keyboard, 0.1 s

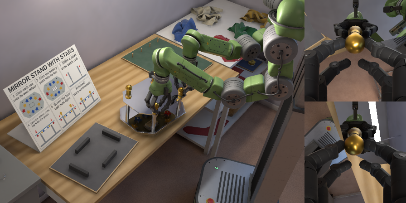R 232 1020 1345, 0 100 0, -61 0 79, 26, tips 18 -22 147, 18 20 147, -18 15 145, -18 -15 145. L 109 1021 1194, 0 100 -1, 88 0 48, 26, tips 19 20 147, 18 -22 147, -18 -15 145, -18 13 145. Base. Camera 1172, 5 64 77, 100 -8 0

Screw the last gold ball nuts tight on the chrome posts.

R> d1 s4 e12 x16 L> a4 s1 e12 x16 index 0 1 -1
